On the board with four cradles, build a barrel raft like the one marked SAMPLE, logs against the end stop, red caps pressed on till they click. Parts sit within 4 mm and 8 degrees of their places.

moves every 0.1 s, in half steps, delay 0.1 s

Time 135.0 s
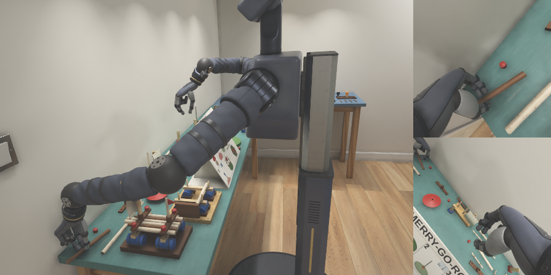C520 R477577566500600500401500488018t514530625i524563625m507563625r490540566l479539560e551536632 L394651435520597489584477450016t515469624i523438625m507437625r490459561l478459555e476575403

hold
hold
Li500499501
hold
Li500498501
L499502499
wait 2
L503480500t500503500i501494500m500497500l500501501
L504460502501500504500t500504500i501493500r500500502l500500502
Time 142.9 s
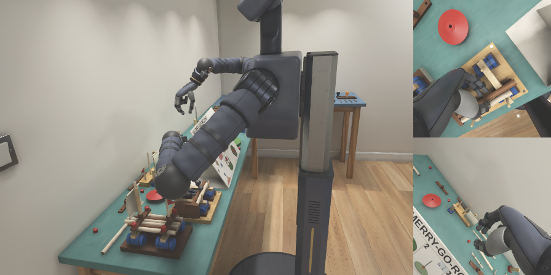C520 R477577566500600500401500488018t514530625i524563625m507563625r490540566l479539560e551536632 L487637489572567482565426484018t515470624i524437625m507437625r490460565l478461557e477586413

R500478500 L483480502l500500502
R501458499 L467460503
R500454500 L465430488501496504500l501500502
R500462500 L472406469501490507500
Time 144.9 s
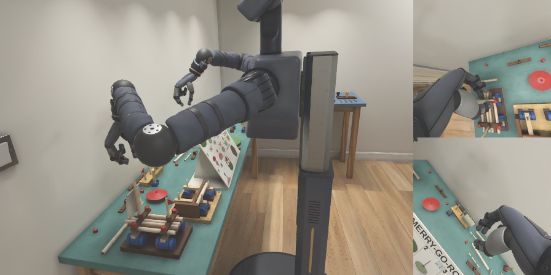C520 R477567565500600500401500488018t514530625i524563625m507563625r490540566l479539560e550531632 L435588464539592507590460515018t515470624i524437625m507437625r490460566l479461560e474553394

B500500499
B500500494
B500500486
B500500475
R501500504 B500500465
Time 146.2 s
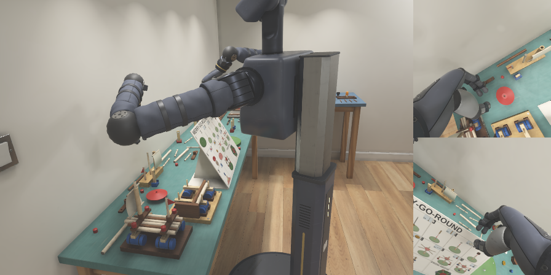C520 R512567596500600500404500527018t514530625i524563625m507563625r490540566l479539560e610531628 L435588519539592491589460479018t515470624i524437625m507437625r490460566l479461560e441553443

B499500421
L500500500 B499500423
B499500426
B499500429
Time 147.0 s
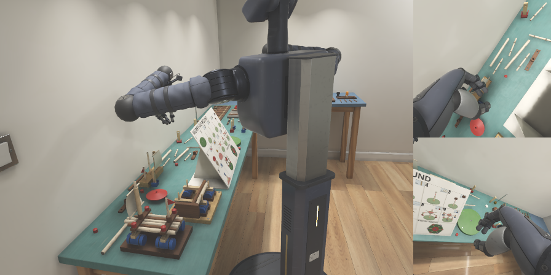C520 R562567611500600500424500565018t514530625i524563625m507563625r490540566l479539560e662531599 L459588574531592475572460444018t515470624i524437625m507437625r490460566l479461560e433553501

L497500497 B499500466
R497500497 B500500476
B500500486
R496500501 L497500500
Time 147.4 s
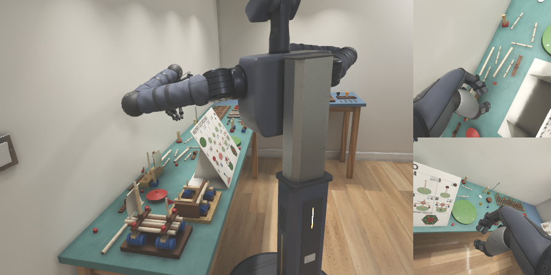C520 R573567611500600500431500572018t514530625i524563625m507563625r490540566l479539560e670531592 L467588584529592473567460437018t515470624i524437625m507437625r490460566l479461560e434553511

L497500497
hold
hold
hold
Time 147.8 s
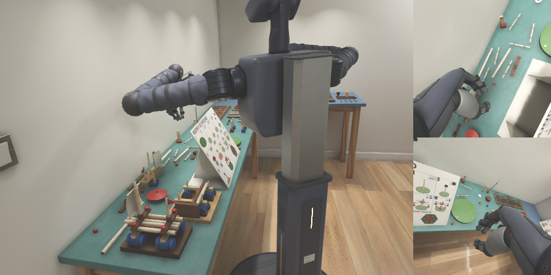C520 R573567611500600500431500572018t514530625i524563625m507563625r490540566l479539560e670531592 L467588584529592473566460437018t515470624i524437625m507437625r490460566l479461560e433553511

L498522515504494504500t500502500i499498500m500498500
L494548532507488507500t500503500i499497500m500497500
L491570546511484512500
L489584559512480516500i500498500
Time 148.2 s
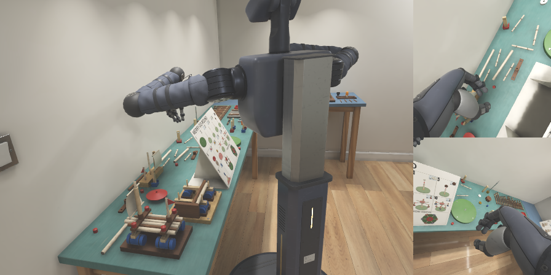C520 R573567611500600500431500572018t514530625i524563625m507563625r490540566l479539560e670531592 L466595589527594478572465440022t515472624i523435625m507435625r490460566l479461560e435557514

L488594565513478518500
L490596566515478519500
L490596566513478520500
L490596566513478520500e540540553
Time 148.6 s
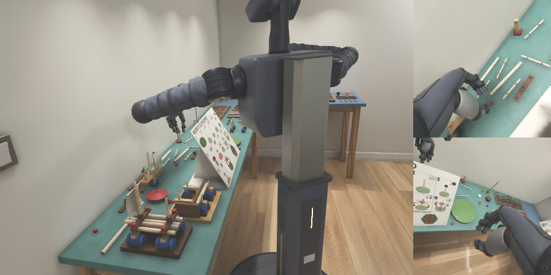C520 R573567611500600500431500572018t514530625i524563625m507563625r490540566l479539560e670531592 L463615603517598490584481450024t515473624i523433625m507434625r490460566l479461560e442567524

L491594562510478520500
L490584558509480519500
L492566545508484515500
L496544531507488510500
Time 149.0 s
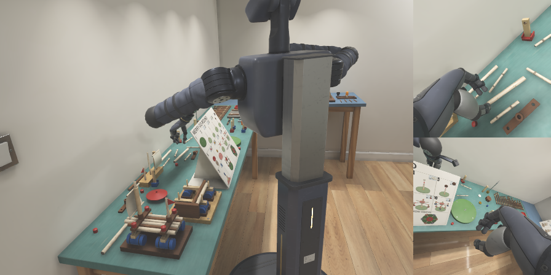C520 R573567611500600500431500572018t514530625i524563625m507563625r490540566l479539560e670531592 L460635617504600498593495463024t515473624i523433625m507434625r490460566l479461560e452575534

L498520515504494507500
hold
hold
hold
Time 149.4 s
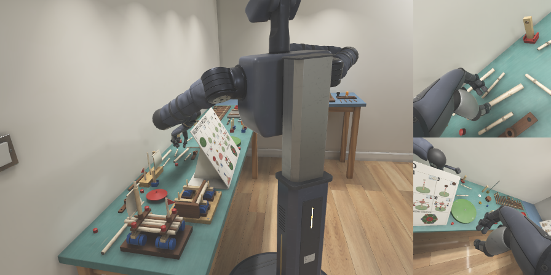C520 R573567611500600500431500572018t514530625i524563625m507563625r490540566l479539560e670531592 L459639620500600500594500466024t515473624i523433625m507434625r490460566l479461560e454576536

L503512503
L504528507
L503546506500502500500
L501556501t500495500i500504500m500504500
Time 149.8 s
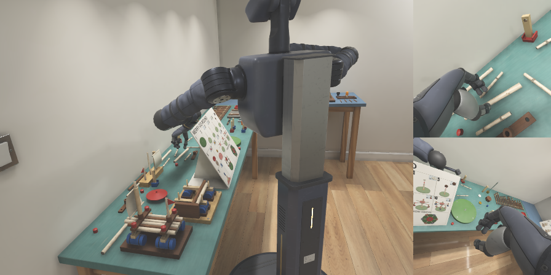C520 R573567611500600500431500572018t514530625i524563625m507563625r490540566l479539560e670531592 L460643621500600500594500466024t515473624i523433625m507434625r490460566l479461560e457579537

L501546499m500505500
L499524499t500495500i500505500
L500508500t500495500i500505500m500505500
Li500505500m500505500
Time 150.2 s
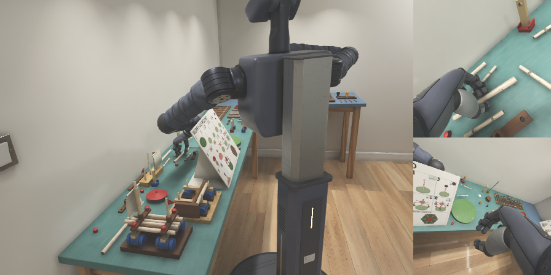C520 R573567611500600500431500572018t514530625i524563625m507563625r490540566l479539560e670531592 L460651621500600500594500465015t514469624i524438625m507438625r490460566l479461560e459581538

L499506499t501495500i500505500m500505500
L497506500i500505500m500503500
Lt501497500i500501500m499501500
Lt501493498i500502499m499502499r500500499l500500499
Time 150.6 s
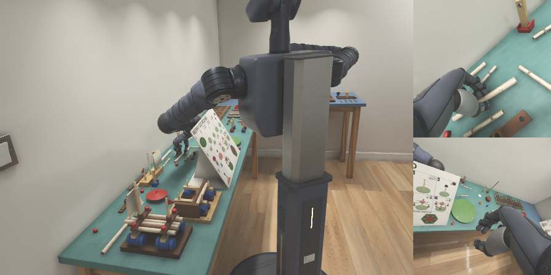C520 R573567611500600500431500572018t514530625i524563625m507563625r490540566l479539560e670531592 L460651621500600500594500465010t514468625i524442626m507442626r490460566l479461560e459581538

Lt502488496i499503498m499504498r500500497l500500497
Lt502485495i499505498m500505497
L499502499t502487495r500500497
L499482499t502487496m500506498r500500497l501499497e490486501
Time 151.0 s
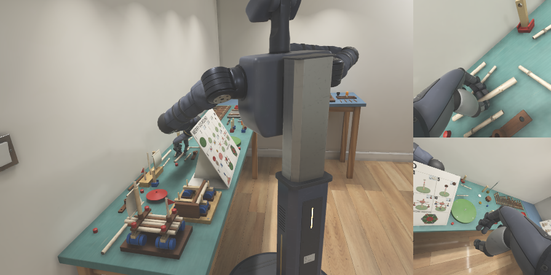C520 R573567611500600500431500572018t514530625i524563625m507563625r490540566l479539560e670531592 L460651621500600500594500465009t514466625i524442625m506442625r490460564l479461557e459582538

L497456497i499506498r500500497
L495426488500498497500r500500497
L491408473497498494500r500500497l500500498
L485396460496498490500
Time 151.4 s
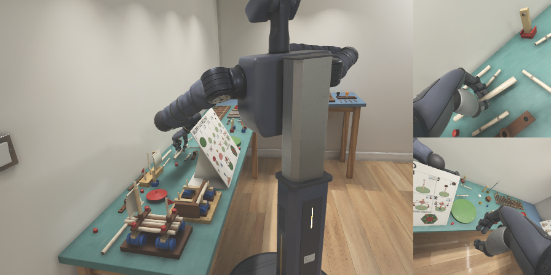C520 R573567611500600500431500572018t514530625i524563625m507563625r490540566l479539560e670531592 L459640619501600500594499466008t515465624i524442625m506442626r490460560l479460554e452576535

L481394447495498488500t501488497m499507497r500499497l500500498e446450455
L476396435494498487500
L473406425492498483500
L469442406491498478500m500506497r499499499l500499499
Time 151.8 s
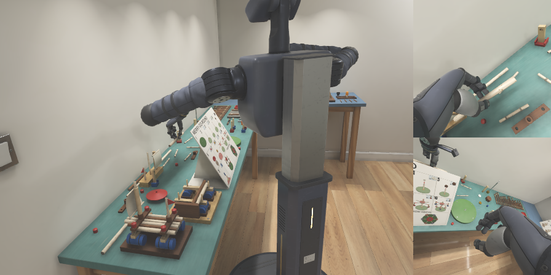C520 R573567611500600500431500572018t514530625i524563625m507563625r490540566l479539560e670531592 L455617606510599497594489468007t515465625i524442625m506443626r490459557l479460552e441566523

L463478388491498475500
L461496385491498475500
L463500393491498475500r500499499l500499499
L472500418493498480500
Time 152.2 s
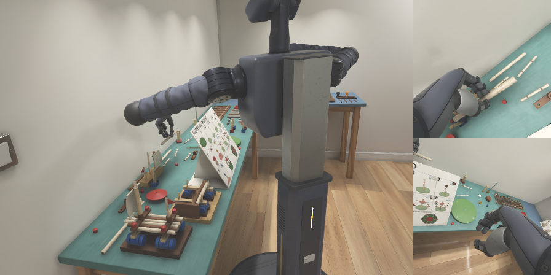C520 R573567611500600500431500572018t514530625i524563625m507563625r490540566l479539560e670531592 L449612586525597492592474470007t515465625i524442625m506443626r490458557l478459552e434560505

L482500444495500486500
L491500473
L498500491
hold
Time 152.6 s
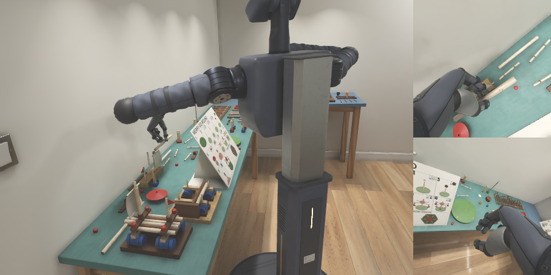C520 R573567611500600500431500572018t514530625i524563625m507563625r490540566l479539560e670531592 L445612572535593489588463472007t515465625i524442625m506443626r490458556l478458551e432554491

hold
hold
B494500500
Lt500488496r500499500 B484500500
B473500500
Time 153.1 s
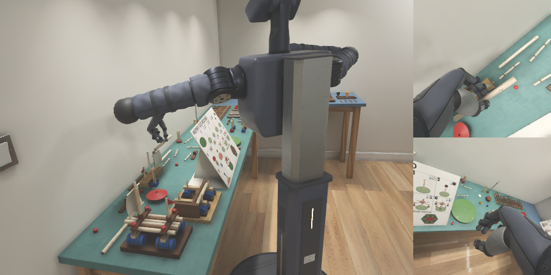C520 R573567610500600499431501572018t514530625i524563625m507563625r490540566l479539560e671531589 L445612571536593489588463472007t515465625i524442625m506443626r490458556l478458551e433554488

B463500500
B454500500
B447500500
B441500500
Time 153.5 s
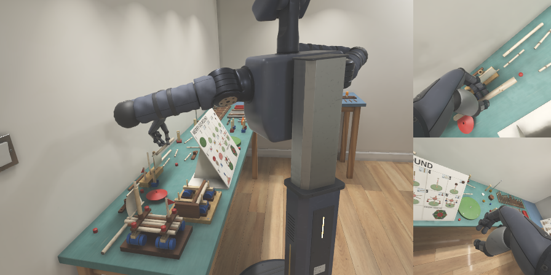C520 R579567593500600500431500572018t514530625i524563625m507563625r490540566l479539560e677531570 L451612554535593489588463472007t514465625i524442625m506443626r490457556l478458551e439554469

B437500500
B435500501
B435500501
B437500501
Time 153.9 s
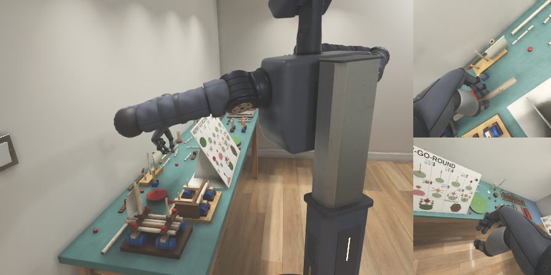C520 R586567570500600500431500572018t514530625i524563625m507563625r490540566l479539560e683531550 L458612530535593489588463472007t514465625i524442625m506443626r490457556l478458551e445554449

B442500500
B448500500
B455500500
B464500500
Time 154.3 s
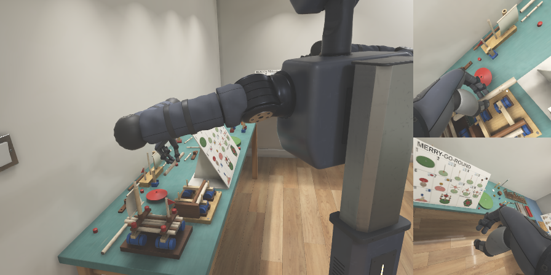C520 R594567544500600500431500572018t514530625i524563625m507563625r490540566l479539560e691531526 L466612505535593489589463472007t514465625i524442625m506443626r490457556l478458551e453554424

B474500500
B485500500
hold
hold
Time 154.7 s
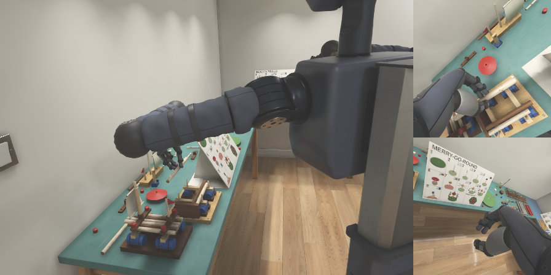C520 R598566532500600500431500572018t514530625i524563625m507563625r490540566l479539560e695531514 L470612493535593489589463472007t514465625i524442625m506443626r490457556l478458551e457554412

hold
hold
hold
hold
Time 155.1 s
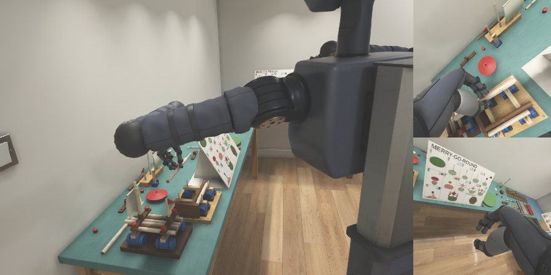C520 R598567533500600500431500572018t514530625i524563625m507563625r490540566l479539560e695531514 L470612494535593489589463472007t514465625i524442625m506443626r490457556l478458551e457554413

hold
hold
L520516501495498486500
L541534501492496470500
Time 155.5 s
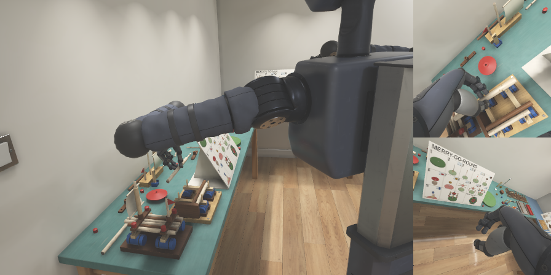C520 R598567533500600500431500572018t514530625i524563625m507563625r490540566l479539560e695531514 L470612494537592489588462472007t514465625i524442625m506443626r490457556l478458551e457555413

L554552500489496461500
L555560501489496458500
L544556501492498467500
L526544498495498480500
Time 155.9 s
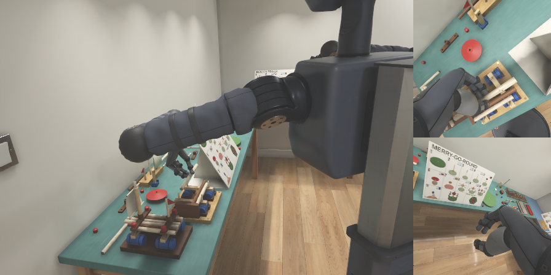C520 R598567533500600500431500572018t514530625i524563625m507563625r490540566l479539560e695531514 L483623494562577483574436479007t514465625i524442625m506443626r490457556l478458551e459562417

L511526498498498491500
hold
L500500500
hold
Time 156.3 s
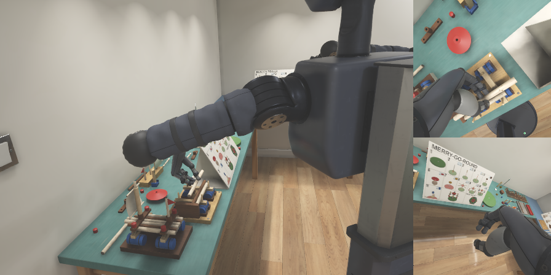C520 R598567533500600500431500572018t514530625i524563625m507563625r490540566l479539560e695531514 L485628494567573483570431481007t514465625i524442625m506443626r490457556l478458551e459563417

L499500501
L496508501
L494516503
L496530501
L497538500
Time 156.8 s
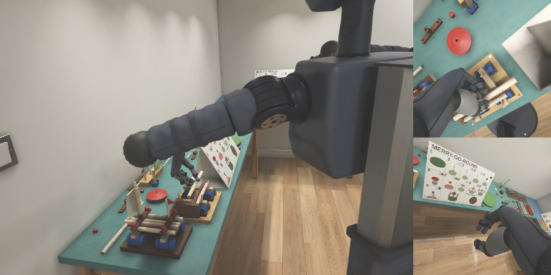C520 R598567533500600500431500572018t514530625i524563625m507563625r490540566l479539560e695531514 L484630494567573483570431480007t514465625i524442625m506443626r490457556l478458551e460565418

L503530497500502500500
L504516496t500491497i499504498m500505497
Lt500497499i500501499m500502499
Lt500501500i500499500m500499500
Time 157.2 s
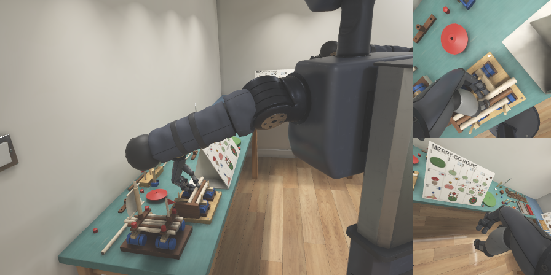C520 R598567533500600500431500572018t514530625i524563625m507563625r490540566l479539560e695531514 L485636494567572482570431480008t514465625i524443625m507443625r490457556l478458551e460566418

Lt500502500i500497500m500498500
Lt500503500i500496500m500496500
Lt500504500i500495500m500496500
Lm500496500
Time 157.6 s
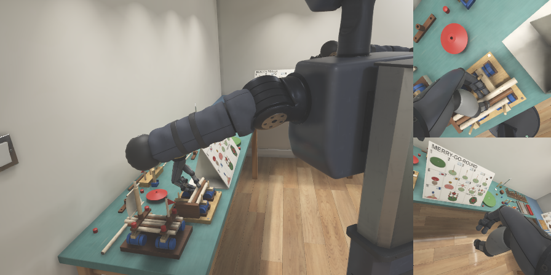C520 R598567533500600500431500572018t514530625i524563625m507563625r490540566l479539560e695531514 L485636494566573482570431480012t514468625i524440625m507440625r490457556l478458551e460566418

Li500497501
Li500498501
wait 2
L487482504
L473460509
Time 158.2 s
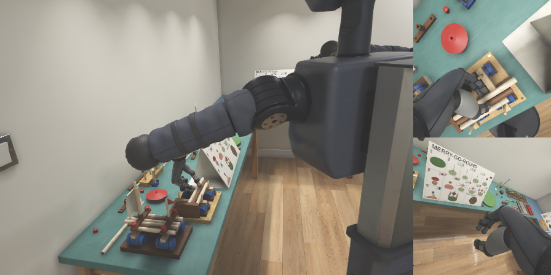C520 R598567533500600500431500572018t514530625i524563625m507563625r490540566l479539560e695531514 L485636494566572482570431480020t514471625i524436626m507437625r490457556l478458551e460566418

L474432510i500501500r500501502l500501501
L482412513501498507500t501499500r500500504l501502505
L479418533506498524500r500501504l500502504
L470440554509500540500r500503505l501502504
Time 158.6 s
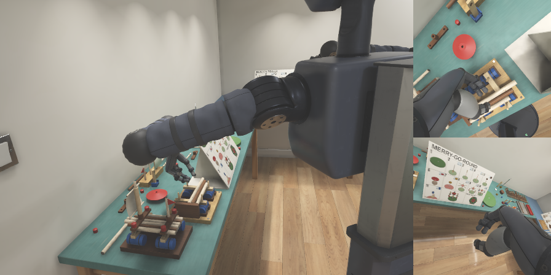C520 R597567533500600500431500572018t514530625i524563625m507563625r490540566l479539560e695531514 L479620497563576484573435480019t514471625i524436626m507436625r490457559l478460553e459561420

L467466568512500546500r500503504l500501505
L468488569513498547500r500501504e510504556
L475498555511498539500r500499503
L483500537507500529500r500500502
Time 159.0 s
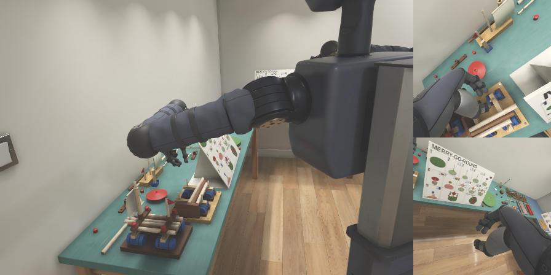C520 R598567533500600500431500572018t514530625i524563625m507563625r490540566l479539560e695531514 L471614511534594492590465476018t515470625i524437626m507436625r490460564l478461559e460561431

L492502518503500516500r500500502
hold
L500500500
hold
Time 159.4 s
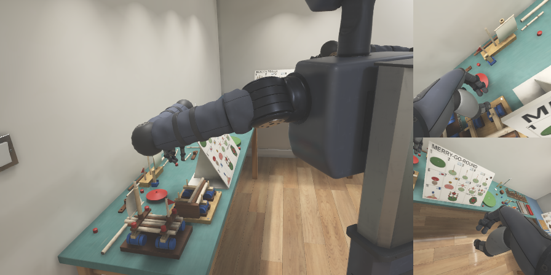C520 R598567533500600500431500572018t514530625i524563625m507563625r490540566l479539560e695531514 L468614515525597494594474476018t515470625i524437626m507436625r490460566l478461559e461562433

hold
B506500500
B516500499
B527500499
B537500498
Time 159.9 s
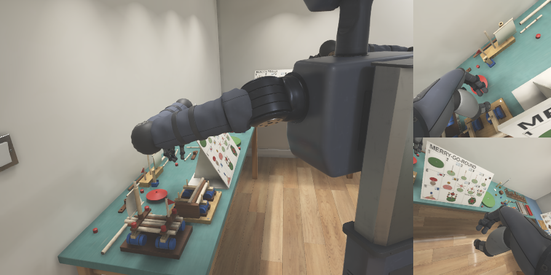C520 R596566538500600500431500572018t514530625i524563625m507563625r490540566l479539560e693531520 L467614521525597494593474475018t515470625i524437626m507436625r490460566l478461559e459562439

B546500498
B553500497
B558500497
B562500496
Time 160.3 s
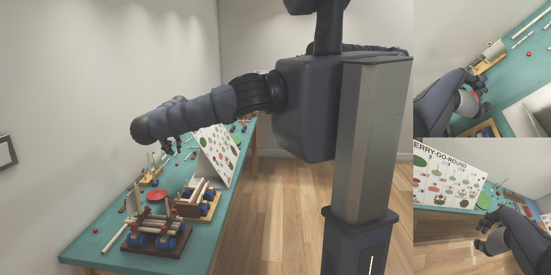C520 R590567561500600500431500573018t514530625i524563625m507563625r490540566l479539560e687531541 L461614544525597494593474475018t515470625i524437626m507436625r490460566l478461559e452562462

B565500496
B565500497
B563500497
B559500497
